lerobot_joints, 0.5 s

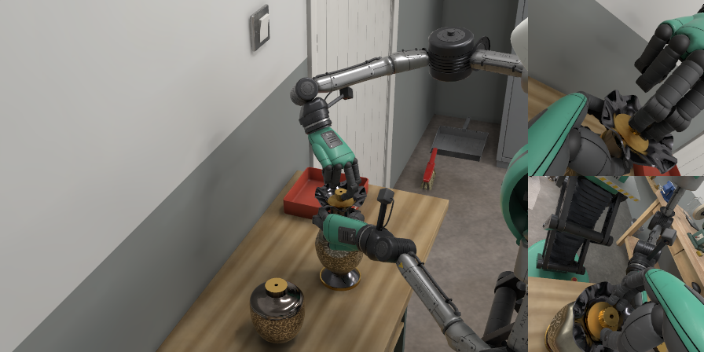R joints 94 19 -98 62 130 -94 -108, 475 -49 247, 0 1 -100, -86 51 1, 32, tips 15 23 124, 23 70 125, 7 70 125, -10 43 57, -21 41 52. L joints 6 22 -38 112 -7 -26 106, 474 -43 189, 33 -89 -30, -94 -35 0, 39, tips 15 -19 125, 24 -72 126, 7 -74 125, -10 -43 56, -22 -42 51. Torso joints 304. Base. Camera 37 1178 1094, 38 -76 -53, -90 -42 -5
{"right_j1.pos": 93.6, "right_j2.pos": 19.5, "right_j3.pos": -98.0, "right_j4.pos": 62.4, "right_j5.pos": 129.5, "right_j6.pos": -93.8, "right_j7.pos": -107.8, "right_grip.pos": 33, "right_thumb_x.pos": 15.0, "right_thumb_y.pos": 23.1, "right_thumb_z.pos": 124.5, "right_index_x.pos": 23.3, "right_index_y.pos": 69.8, "right_index_z.pos": 124.9, "right_middle_x.pos": 6.6, "right_middle_y.pos": 69.6, "right_middle_z.pos": 124.8, "right_ring_x.pos": -9.9, "right_ring_y.pos": 42.5, "right_ring_z.pos": 57.4, "right_little_x.pos": -21.4, "right_little_y.pos": 40.7, "right_little_z.pos": 52.1, "left_j1.pos": 6.1, "left_j2.pos": 22.3, "left_j3.pos": -38.1, "left_j4.pos": 112.0, "left_j5.pos": -7.2, "left_j6.pos": -25.7, "left_j7.pos": 105.7, "left_grip.pos": 40, "left_thumb_x.pos": 14.8, "left_thumb_y.pos": -19.1, "left_thumb_z.pos": 124.6, "left_index_x.pos": 23.7, "left_index_y.pos": -71.5, "left_index_z.pos": 125.5, "left_middle_x.pos": 6.5, "left_middle_y.pos": -74.3, "left_middle_z.pos": 125.1, "left_ring_x.pos": -10.3, "left_ring_y.pos": -43.3, "left_ring_z.pos": 55.9, "left_little_x.pos": -22.1, "left_little_y.pos": -41.9, "left_little_z.pos": 50.6, "t1.pos": 304.0, "forward.pos": 0.0, "left.pos": 0.0, "turn_left.pos": 0.0}

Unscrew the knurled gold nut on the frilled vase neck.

{"right_j1.pos": 101.6, "right_j2.pos": 42.1, "right_j3.pos": -106.8, "right_j4.pos": 96.7, "right_j5.pos": 119.2, "right_j6.pos": -47.2, "right_j7.pos": -42.2, "right_grip.pos": 36, "right_thumb_x.pos": 14.8, "right_thumb_y.pos": 21.2, "right_thumb_z.pos": 124.5, "right_index_x.pos": 23.3, "right_index_y.pos": 71.1, "right_index_z.pos": 124.9, "right_middle_x.pos": 6.6, "right_middle_y.pos": 71.5, "right_middle_z.pos": 124.9, "right_ring_x.pos": -9.8, "right_ring_y.pos": 41.7, "right_ring_z.pos": 64.2, "right_little_x.pos": -21.1, "right_little_y.pos": 39.0, "right_little_z.pos": 58.7, "left_j1.pos": 6.1, "left_j2.pos": 22.3, "left_j3.pos": -38.2, "left_j4.pos": 111.6, "left_j5.pos": -7.1, "left_j6.pos": -25.7, "left_j7.pos": 105.7, "left_grip.pos": 25, "left_thumb_x.pos": 14.2, "left_thumb_y.pos": -48.1, "left_thumb_z.pos": 116.6, "left_index_x.pos": 22.3, "left_index_y.pos": -58.7, "left_index_z.pos": 122.6, "left_middle_x.pos": 5.6, "left_middle_y.pos": -58.4, "left_middle_z.pos": 120.0, "left_ring_x.pos": -10.7, "left_ring_y.pos": -42.8, "left_ring_z.pos": 55.7, "left_little_x.pos": -21.4, "left_little_y.pos": -41.1, "left_little_z.pos": 51.3, "t1.pos": 303.9, "forward.pos": -0.1, "left.pos": -0.2, "turn_left.pos": 0.0}
